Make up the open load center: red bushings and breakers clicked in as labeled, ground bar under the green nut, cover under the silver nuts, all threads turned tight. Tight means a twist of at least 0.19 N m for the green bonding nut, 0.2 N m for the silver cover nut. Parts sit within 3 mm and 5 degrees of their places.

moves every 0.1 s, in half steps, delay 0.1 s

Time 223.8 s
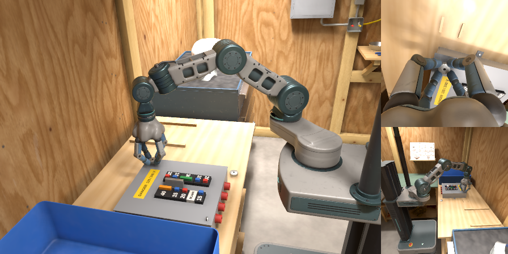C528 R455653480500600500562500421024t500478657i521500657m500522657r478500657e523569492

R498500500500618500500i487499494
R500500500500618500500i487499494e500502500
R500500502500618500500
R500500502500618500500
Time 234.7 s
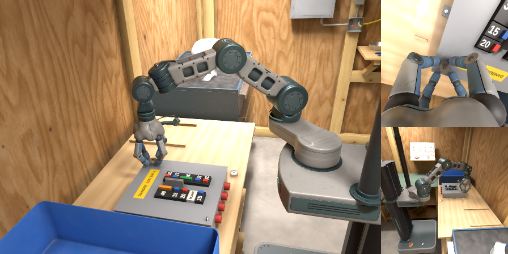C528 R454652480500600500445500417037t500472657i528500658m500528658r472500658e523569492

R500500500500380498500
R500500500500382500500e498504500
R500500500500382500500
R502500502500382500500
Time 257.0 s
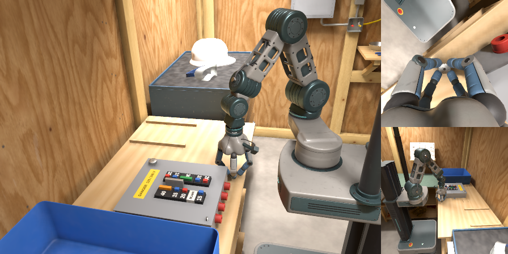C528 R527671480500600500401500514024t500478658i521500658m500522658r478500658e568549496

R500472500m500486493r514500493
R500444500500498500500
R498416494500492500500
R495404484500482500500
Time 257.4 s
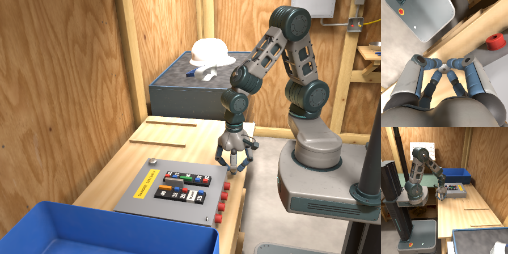C528 R527665480500600500401500514023t500479656i521500657m500521657r478500657e572547497

R488422467500458498500
R481452451500436498500
R476476440502422498500
R475490436502416500500
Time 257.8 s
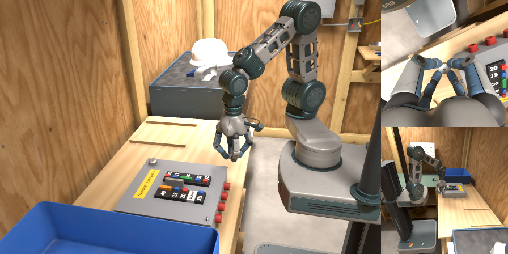C528 R524649474500600500401500484023t500479656i521500657m500521657r478500657e578544500

R475496434500416500500
R475498436498416500500
R477496435500416500500
R477496435500416500500e464510466
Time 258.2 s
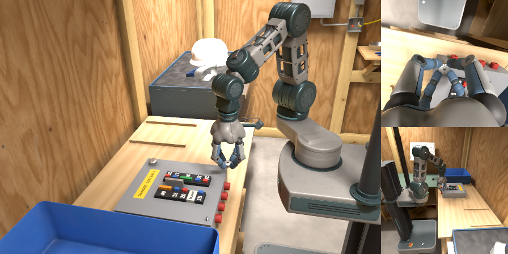C528 R519647460500600500430500429023t500479656i521500657m500521657r478500657e569544495

R475496436500416500500
R477496435498416500500
R475496436500416500500
R475496436500416500500
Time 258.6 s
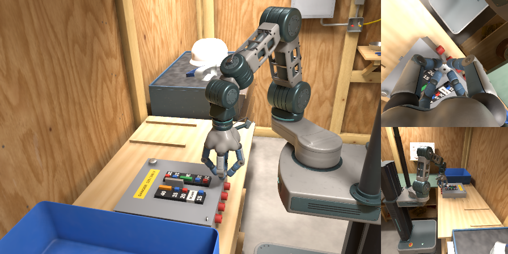C528 R514646446500600500485500401023t500479656i521500657m500521657r478500657e560546488

R477496435500416500500
R477496435498416500500
R475496436498416500500
R476496438500416502500
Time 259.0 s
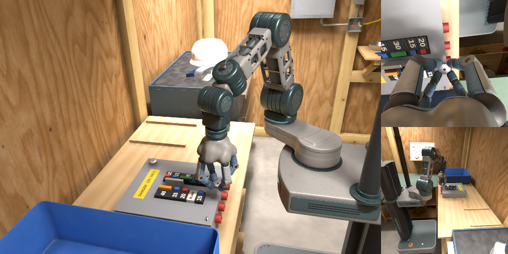C528 R509646432501600500547500412023t500479656i521500657m500521657r478500657e552548479

R478496437500416502500
R477496435498416500500
R478500437498416500500e471524454
R478504441500422500500
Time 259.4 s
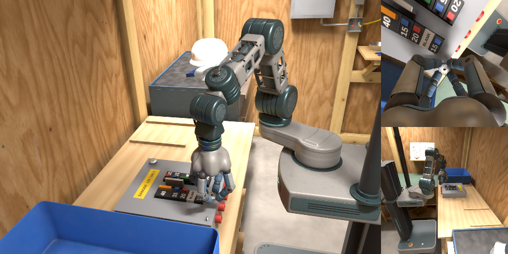C528 R503645418500600500590500457023t500479656i521500657m500521657r478500657e544550469

R485512457500442502500
R490520471498464502500
R495514488498482500500
hold
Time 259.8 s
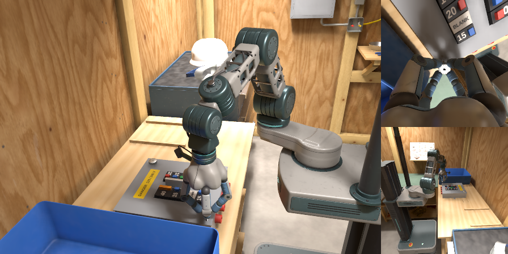C528 R500647408500600501600500500023t500479656i521500657m500521657r478500657e539555461

R500500500
hold
R500500500500496500500
R500504500500476502500
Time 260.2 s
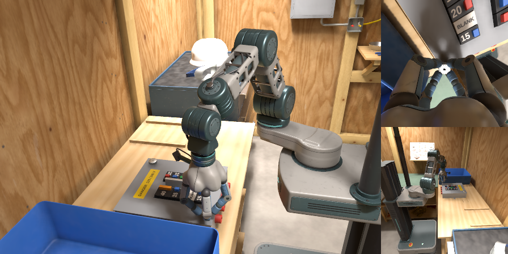C528 R499648408500600500600500503023t500479656i521500657m500521657r478500657e539555461

R502508500500454502500
R502510500500444500500
R500510500500444500500
R500510500500444500500t500507497
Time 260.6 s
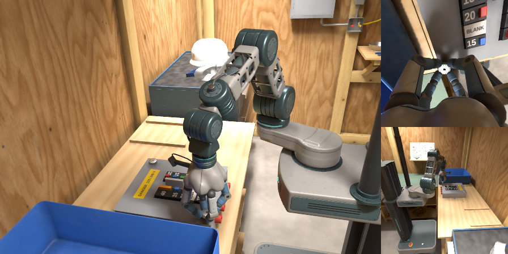C528 R500650408500600500595500531023t500479656i521500657m500521657r478500657e539555460

R500510500500446500500
R500510500500466500500
R500510502500494500500
R500506502500526500500
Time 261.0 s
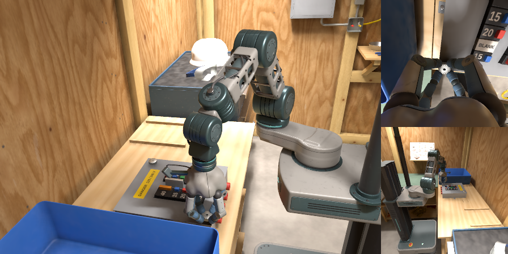C528 R499652407500600500578500562023t500479657i521500657m500521657r478500657e538555460

R500502500500556500500
R500500500500586500500
R500500500498608500500e502506504
R500500500500616500500
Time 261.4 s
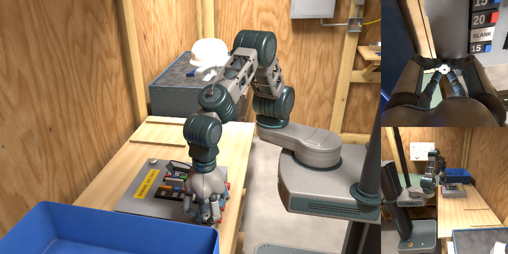C528 R500653408500600500596500528023t500479657i521500657m500521657r478500657e538555459

R500500500500618500500
R500502500500618500500
R500500500500618500500
R500500500500618500500
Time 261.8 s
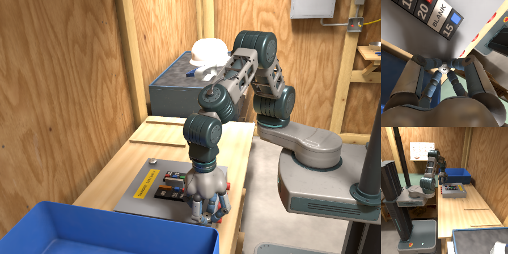C528 R500653408500600500583500445023t500479657i521500657m500521657r478500657e538556460

R500500500500620500500e504506504
R500500500500620500500
R500500500500618500500
R500502500500618500500
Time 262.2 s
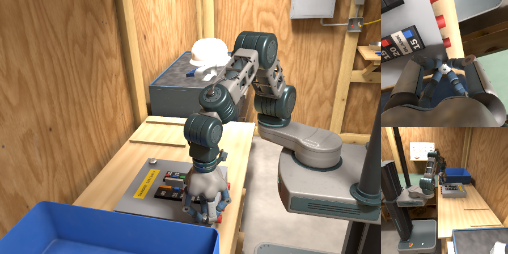C528 R500653408500600500510500400023t500479657i521500657m500521657r478500657e539557460

R500500500500618500500
R500500500500618500500
R500500500500618500500
R500500500500618500500e502508502
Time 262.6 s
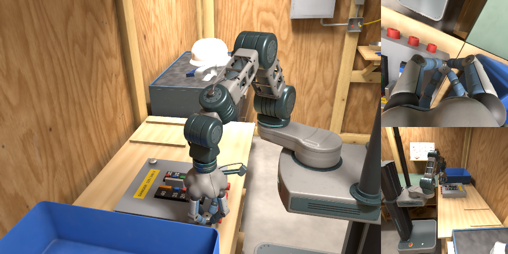C528 R500653408500600500429500429023t500479657i521500657m500521657r478500657e539556460

R500500500498620500500
R500500500498620500500
R500500500500618500500
R500500500500618500500
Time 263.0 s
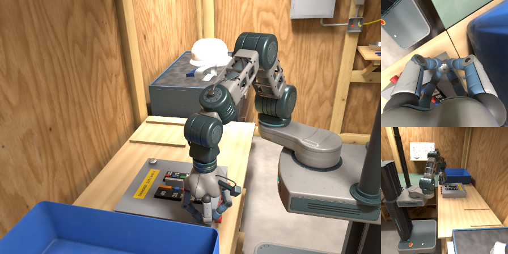C528 R500653407500600500401500511023t500479657i521500657m500521657r478500657e539557460

R500500500500618500500
R500500500498618500500e502504504
R500500500500618500500
R500500500500618500500
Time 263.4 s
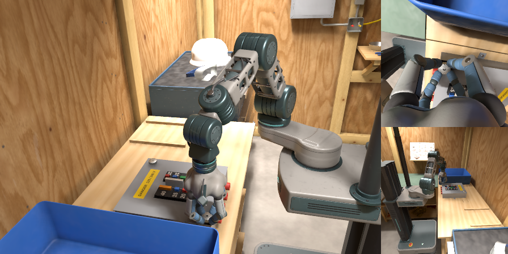C528 R500653407500600500445500583023t500479657i521500657m500521657r478500657e539557460

R500502500500614500500
R500500500500596502500
R500500500500574500500e502504502
R500500500500542500500
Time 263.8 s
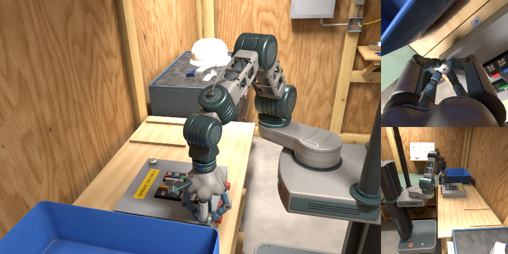C528 R500653408500600500523500597023t500479657i521500657m500521657r478500657e539558460

hold
hold
R500496500500498500500t500505498i489499495m500489495r511499495
R500492500500488500500t500502499i496500498m500496498r504500498
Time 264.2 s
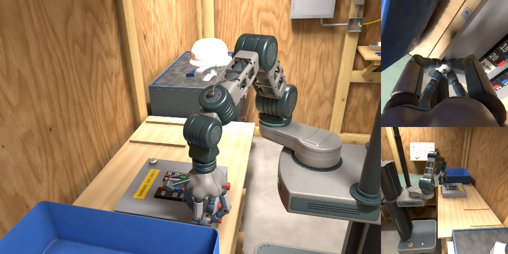C528 R500653408500600500541500591023t500479657i521500657m500521657r478500657e539558460

R500494500500450500500t500499500i501500500m500501500r499500500
R500496500498408500500t500497500i503500500m500503500r497500500
R500496500500388500500t500496500i504500500m500504500r496500500
R500500500500386500500e500500500
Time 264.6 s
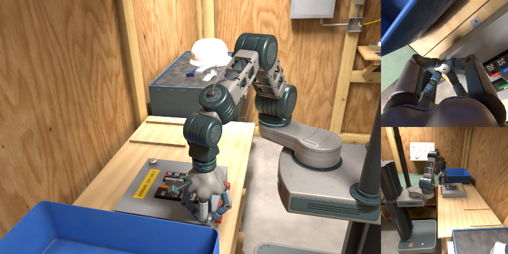C528 R500652408500600500505500600026t500477657i522500657m500523657r477500657e539557460

R502502500500386500500
R502500502500386500500t500498500i503500500m500502500r498500500
R500500500500386500500
R498500500500384500500
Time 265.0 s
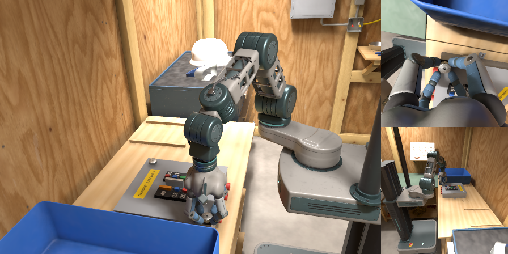C528 R500652408500600500428500570033t500474657i526500657m500526657r474500657e539557460

R500500500502384500500m500501500e502502500
R500500500502386500500
R500500500500386500500
R500500500500386500500
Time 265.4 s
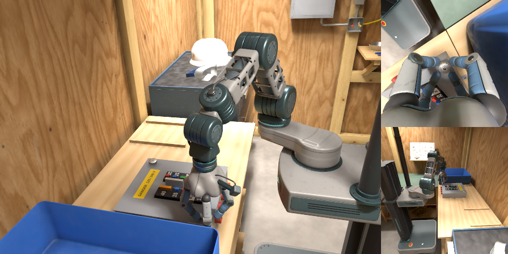C528 R500652408500600500400500491035t500473657i528500657m500528657r473500657e539557460

R500500500500386500500
R500500500500386500500
R500500500502386500500e502502500
R500500500502386500500
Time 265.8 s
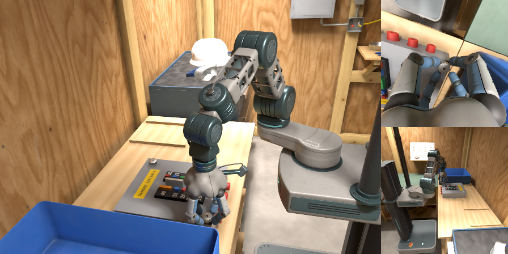C528 R500652407500600500442499419036t500473657i528500657m500528657r473500657e538556460

R500500500500386500500
R500500500500384500500
R500498502500384500500
R502498500500386500500
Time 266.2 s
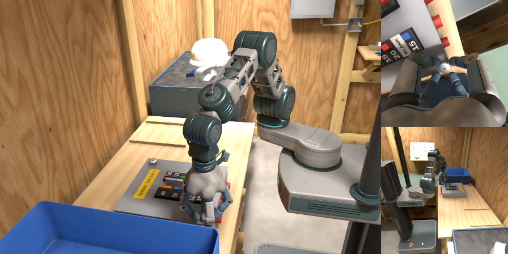C528 R499652408500600500523500403036t500473657i528500657m500528657r473500657e538556460

R500500500500386500500e502504502
R500500500500386500500
R502500502500386500500
R500500500500386502500
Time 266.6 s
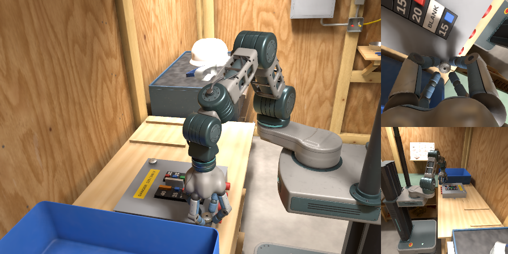C528 R500652408500600500589500454036t500473657i528500657m500528657r473500657e538556460

R500500500500386502500
R500500500500388500500t500505500i494500500m500495500r505500500
R500500500500406500500t500511500i488500500m500489500r511500500
R500500500500434500500m500489500r511500500
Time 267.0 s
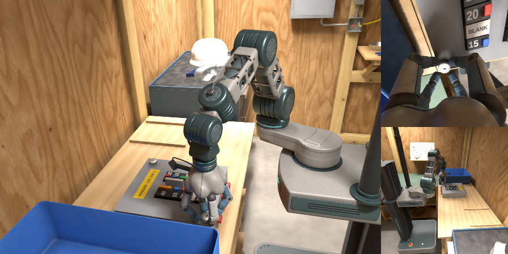C528 R500652408500600500593500536034t500473657i527500657m500527657r473500657e538555460

R500500500500488500500t500501500i497500499m500497499r503500499
R500500500500542500500t500505496i489500493m500490494r510500494e502506502
R500502500500586500500t500511492i480500487m500481488r519500488
R500500500500610500500t500514492i477500486m500478487r522500487
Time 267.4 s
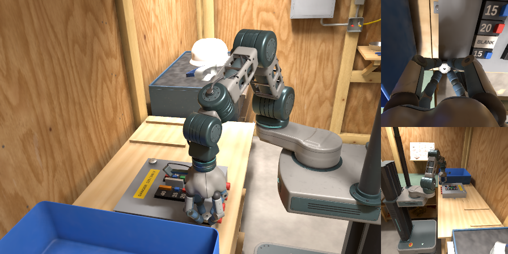C528 R500652408500600500588500548024t500478657i522500658m500522658r478500658e538555460

R500498500500618500500t500513493i478500488m500480489
R500498500500618500500t500512494i479500488
R500498500500618500500e502504502
R500498500500620500500
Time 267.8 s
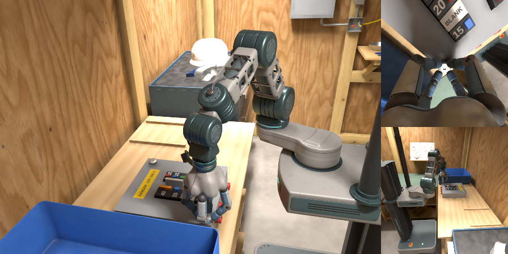C528 R500652408500600500594500466022t500480656i520500657m500520656r479500656e538555460

R500498500500620500500
R500498500500620500500
R500498500500618500500
R500498500500618500500e502504502
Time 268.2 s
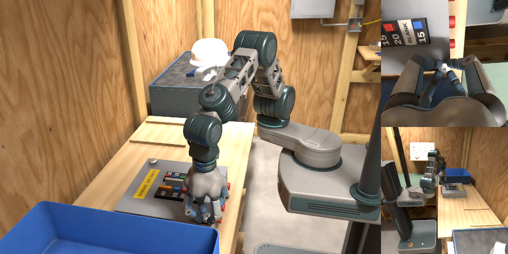C528 R500652408500600500533500406022t500480656i520500657m500520656r480500656e538556460

R500498500500620500500
R500498500500620500500
R500498500500618500500
R500498500500618500500
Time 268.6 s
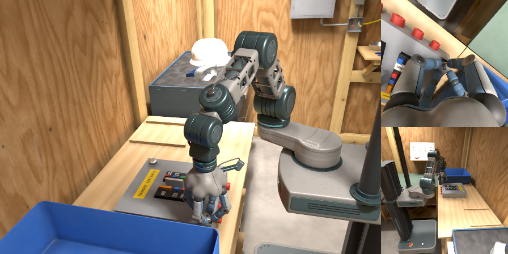C528 R500653408500600500447500415022t500480656i520500657m500520656r480500656e539556460

R500498500498620500500e502506504
R500498500498620500500
R500498500498620500500
R500498500500618500500
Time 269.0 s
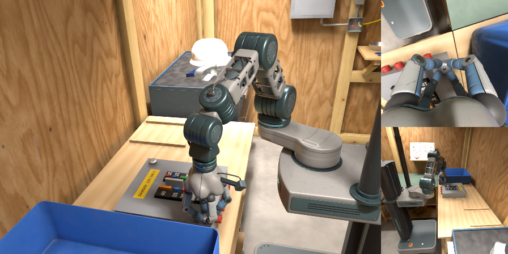C528 R500653408500600500401500488022t500480656i520500657m500520656r480500656e539557460

R500498500500618500500
R500498500500620500500
R500498500500620500500e502506502
R500498500500618500500
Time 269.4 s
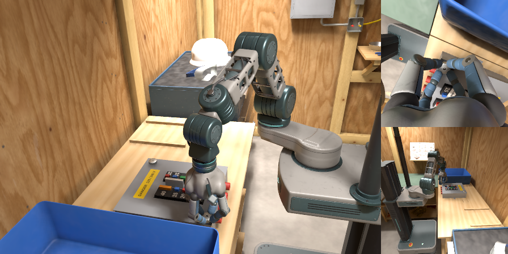C528 R500653408500600500428500569022t500480656i520500657m500520656r479500656e538557460

R500498500498618502500
R500498500500616502500t500509496i484499492m500485492r516499492
R500498500500598500500t500503499i494500498m500495498r506500498
R500498500500574500500t500499500i501500500m500501500r499500500
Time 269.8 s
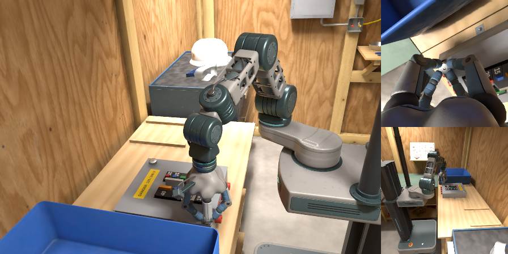C528 R500653408500600500507500600022t500480656i520500657m500520656r479500656e539557460

R500498500500540500500t500497500i503500500m500503500r497500500
R500500500500514500500t500497500i503500500m500503500r497500500
Ri502500499r498500499
Rt500499500
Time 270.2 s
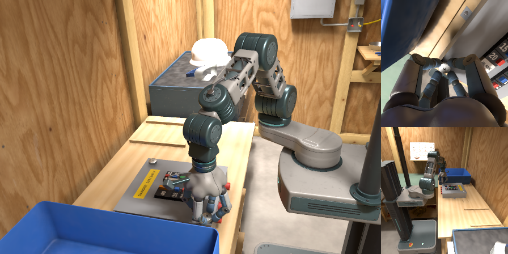C528 R500652408500600500541500591028t500477656i523500657m500524657r476500657e539557460

R502500500500494500500t500498500i503500500m500502500r498500500
R500498500500472500500t500498501m500503501r497500501e504506504
R500498500500444500500t500497501i503500501
R500500502500414500500
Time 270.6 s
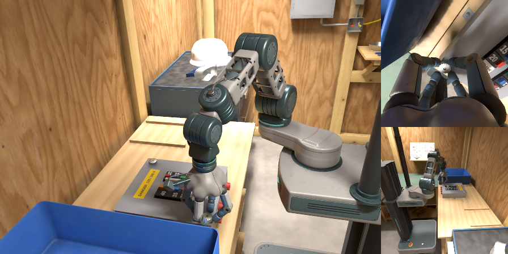C528 R500652407500600500533500594032t500475656i526500657m500526657r475500657e539558460

R500502500500392500500
R500500500500382500500m500501500r499500500
R500500500500380500500
R500500500500382500500
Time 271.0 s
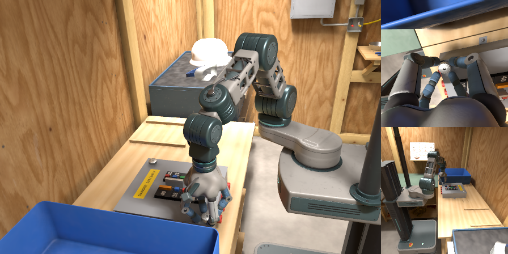C528 R500652408500600500460500592035t500473657i527500657m500527658r473500657e539557460

R500500500500382500500
R500500500500380500500e502504502
R500500500500380500500
R500498502500382500500
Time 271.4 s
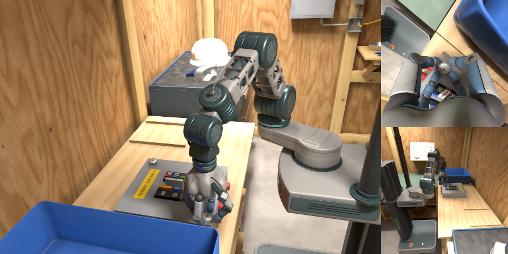C528 R500653407500600500404500527036t500473657i527500657m500528658r472500657e539557460

R500500500502382500500
R500500500502380500500
R500500500500380500500
R500500500500382500500
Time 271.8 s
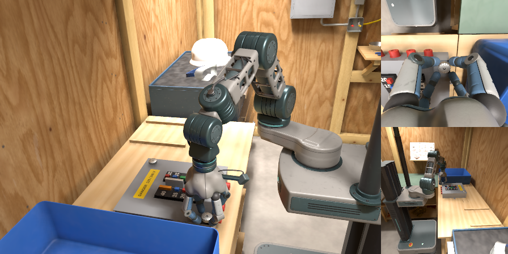C528 R500652408500600500419500442036t500473657i527500657m500528658r472500657e539556460

R500500500500382500500e500504500
R500500500502380500500
R500500502502380500500
R500500500500382500500
